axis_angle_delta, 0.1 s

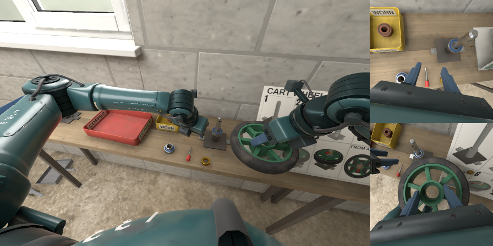R 418 -139 997, 36 22 -91, 52 -85 1, 58. L 484 72 909, 44 -12 -89, -27 -96 0, 50. Base. Head 14 43. Camera 110 19 1304, 71 17 -68, 24 -97 0

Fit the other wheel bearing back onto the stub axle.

right position: 0.0 5.3 0.3; rotation: 0.88 -0.47 0.04 0.7; gripper: 4.8
left position: -1.0 5.1 -0.2; rotation: 0.02 0.30 0.95 5.2
base: 0.0 0.0 0.0
